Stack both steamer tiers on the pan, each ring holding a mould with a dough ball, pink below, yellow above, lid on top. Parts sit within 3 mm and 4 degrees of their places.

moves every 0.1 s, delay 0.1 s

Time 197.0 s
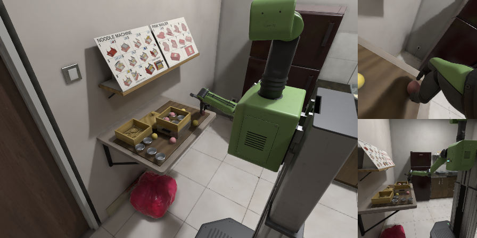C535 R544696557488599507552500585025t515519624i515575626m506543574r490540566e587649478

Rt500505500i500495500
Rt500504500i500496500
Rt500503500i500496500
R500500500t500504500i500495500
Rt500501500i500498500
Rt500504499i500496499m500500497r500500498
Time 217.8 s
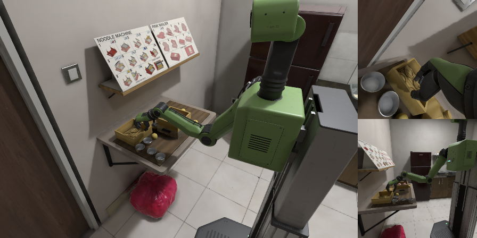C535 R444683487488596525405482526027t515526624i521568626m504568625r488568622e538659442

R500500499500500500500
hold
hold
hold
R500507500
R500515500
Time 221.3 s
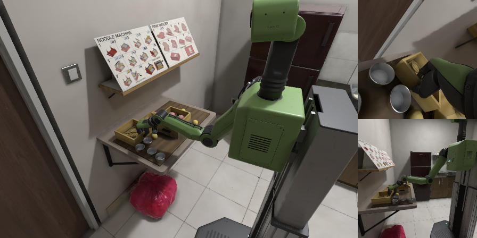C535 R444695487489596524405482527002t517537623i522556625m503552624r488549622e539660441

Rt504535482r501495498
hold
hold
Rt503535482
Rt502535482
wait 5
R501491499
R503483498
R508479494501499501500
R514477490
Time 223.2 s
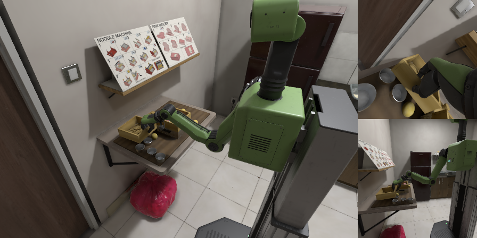C535 R454680479486595526405479524002t517537623i522556626m503552625r488550622e547665437

R525476481502498502500
R526476480501498503500
R527476480501498503500
R527476480501498503500
R525477482501499503500
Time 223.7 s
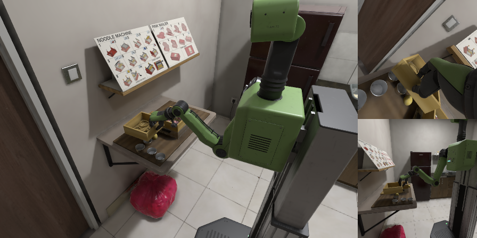C535 R468667469481594528405475520002t517537623i522556626m503552625r488550622e555670431

R519482486501499503500
R513487490
R507493494
R502498498500500501500
hold
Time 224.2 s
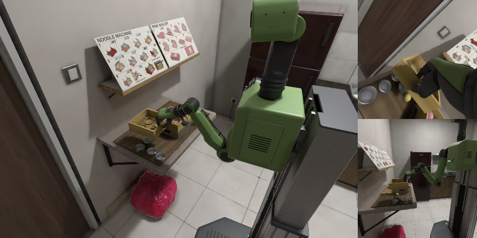C535 R478659462477593528406472518002t517537623i522556626m503553625r488550622e559671426

hold
hold
B500500502
B500500507
B500500515
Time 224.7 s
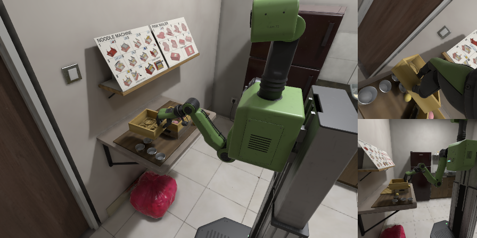C535 R477659462477593528406472518002t517537623i522556626m503553625r488550622e559671426

R500498499501500501500 B500500523
B500500530
R500499499 B500500537
B500500544
B500500550
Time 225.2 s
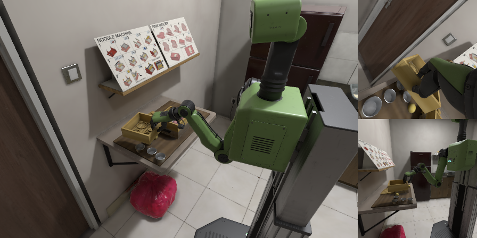C535 R469659452474593526405471509002t517537623i522556626m503553625r488550622e554671424

R499499499 B500500556
B500500561
R500499499 B500500567
B500500571
B500500574
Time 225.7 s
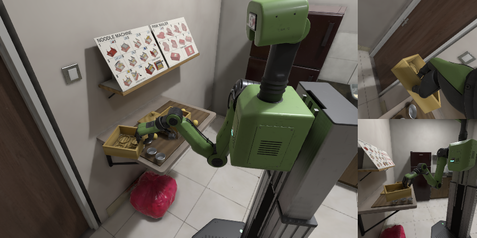C535 R454659427469593519405471488002t517537623i522556626m503553625r488550622e544671418

B500500577
R501499499500500501500 B500500580
B500500582
B500500583
B500500584
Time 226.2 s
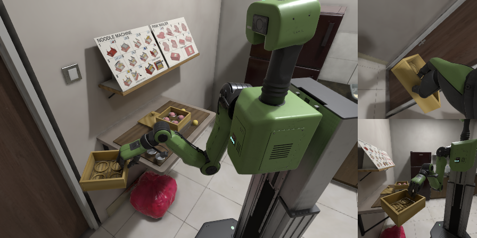C535 R444659388465593509413471460002t517537623i522556626m503553625r488550622e532671406

B500500583
B500500582
B500500580
B500500578
B500500574
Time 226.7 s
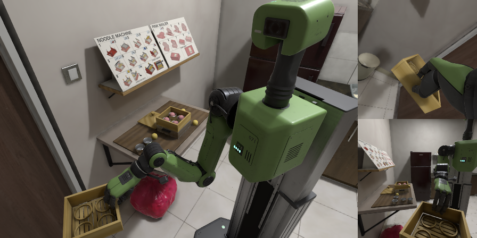C535 R446659346464593498429471435002t517537623i522556626m503553625r488550622e524671390

B500500571
B500500566
B500500561
B500500555
B500500549
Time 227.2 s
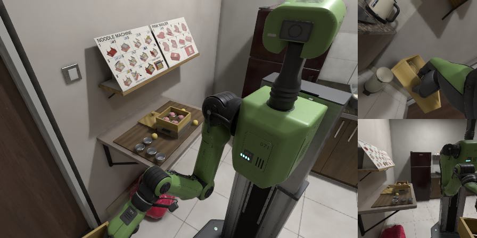C535 R457659313465593489449471419002t517537623i522556626m503553625r488550622e521671376

R500499501 B500500543
B500500536
B500500529
B500500521
B500500513
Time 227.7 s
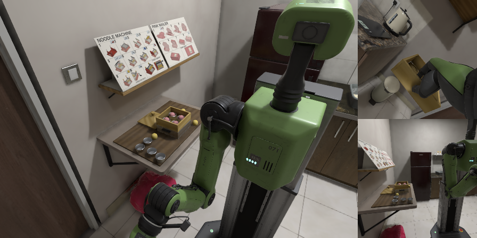C535 R468659295467593483462471412002t517537623i522556626m503553625r488550622e522671367

R500499501 B500500506
B494500501
B483500500
B469500499
B457500499
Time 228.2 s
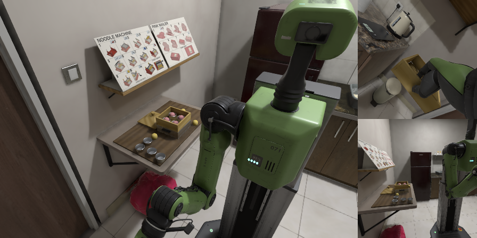C535 R471660294468593483464471411002t517537623i522556626m503553625r488550622e523671369

B447500499
R501497502 B442500500
B440500500
B441500500
B446500500
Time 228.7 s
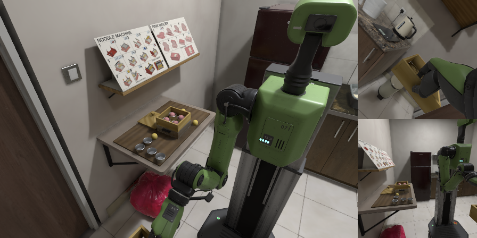C535 R488659318468593483464471411002t517537623i522556626m503553625r488550622e540671391

B455500500
B467500500
R499501498500500500500 B480500500
B493500499
B500500494
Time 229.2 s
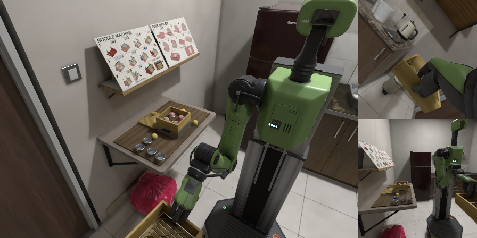C535 R501659337467593483464471412002t517537623i522556626m503553625r488550622e553671409

B502500486
B501500477
R500498502 B500500469
B499500461
B499500454
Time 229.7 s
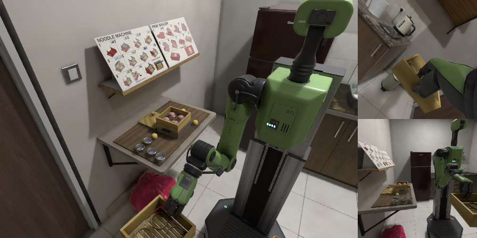C535 R496659343467593485458471414002t517537623i522556626m503553625r488550622e552671413

B500500447
R500499501 B500500441
B500500435
B500500430
B500500426
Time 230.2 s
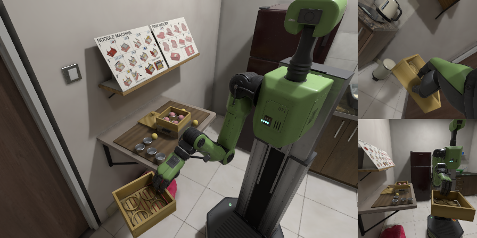C535 R483659368464593492441471424002t517537623i522556626m503553625r488550622e553671425

B500500423
B500500421
B500500418
B500500417
B500500418
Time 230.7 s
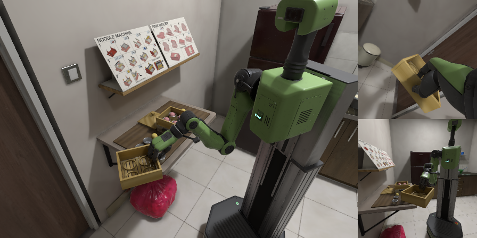C535 R475659407464593503422471445002t517537623i522556626m503553625r488550622e558671441

B500500419
B500500421
B500500424
B500500428
B500500432
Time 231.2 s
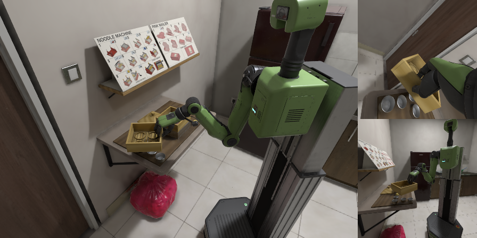C535 R478659447466593514409471471002t517537623i522556626m503553625r488550622e568671455

B500500437
B500500444
B500500450
B500500458
B500500465
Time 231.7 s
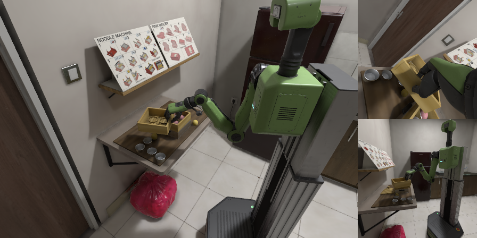C535 R489659477470593521405471493002t517537623i522556626m503553625r488550622e578671463

B500500473
R500499499 B500500481
B500500490
hold
hold
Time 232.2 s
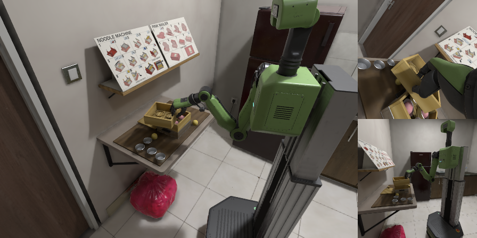C535 R495659487472593524404471502002t517537623i522556626m503553625r488550622e582671466

hold
R504499505500502501500 B500500500
R509499512500505501500
R515499520500508501500
R519499526500510502500
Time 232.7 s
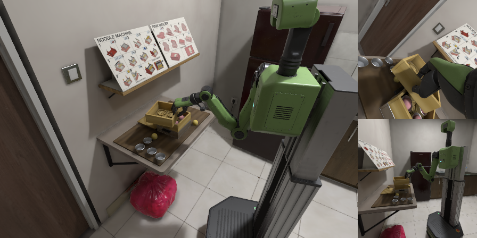C535 R498659491473593525405471507002t516537623i522556626m503553625r488550622e584671468

R521498528500511502500
R520498527500510502500
R516499522501508501500
R512499516501505501500
R506499508501503501500
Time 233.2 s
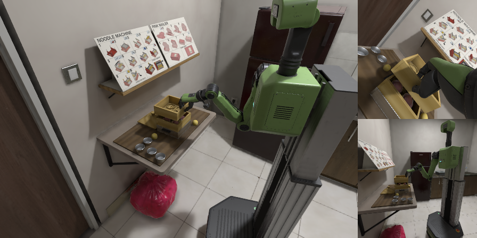C535 R507659504476593529408469523002t517537623i522556626m503553625r488550622e596670485

hold
hold
hold
R501498501
hold
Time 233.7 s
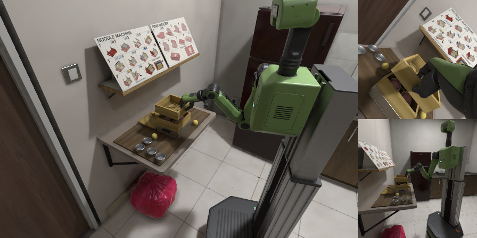C535 R508659505476593530408469524002t517537623i522556626m503553625r488550622e598669488

hold
R500499500
hold
R500502500500500502500
R500506501499501503500
R501508501499501504500
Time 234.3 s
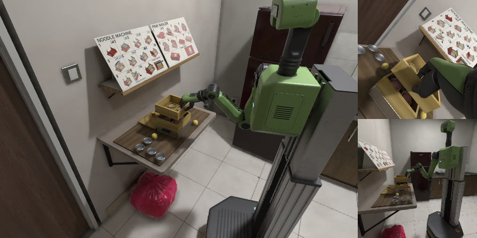C535 R508660505475592529409468524002t516537623i522556626m503553625r488550622e599669488

R501507501499500504500
R500506501
R500505501
R500505500500500501500
R501505500
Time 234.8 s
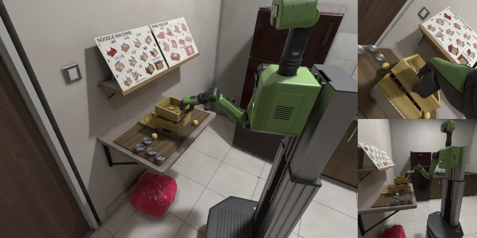C535 R508664506472592528410465525002t517537623i522556626m503553625r488550622e604669489

R502505501499500501500
R502504501
hold
R502500501501500500500
R501499501501500499500
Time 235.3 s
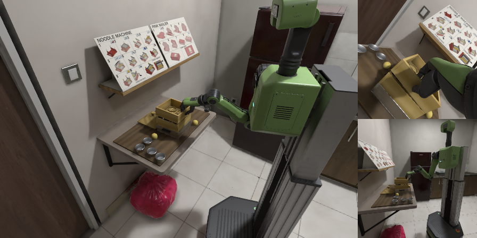C535 R509667506472592527410465526002t517537623i522556626m503553625r488550622e607669488

hold
R500499500500500499500
R500499500
R499498500
R499498500501500499500
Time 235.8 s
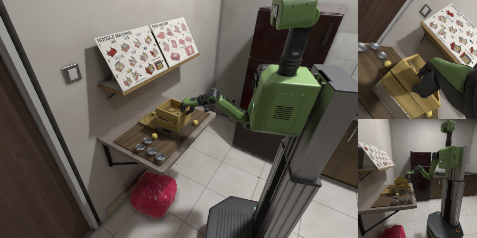C535 R509667506474593527409467526002t516537623i522556626m503553625r488550622e606669488

hold
hold
R500498500500500499500
R500498500
hold
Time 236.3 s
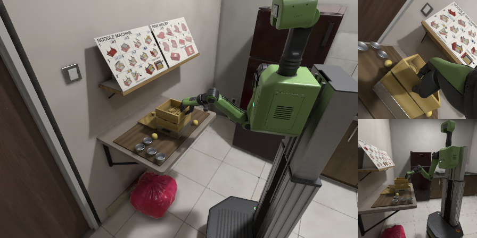C535 R508667506477593527408470526002t516537623i522556626m503553625r488550622e603670488

R499499501501500499500
hold
R500498500
R500498500500500500500
hold
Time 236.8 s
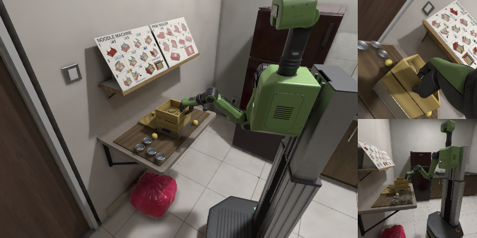C535 R508667506478594527408471526002t516537623i522556626m503553625r488550622e602670487

hold
R501499500
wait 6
R501498501
hold
hold
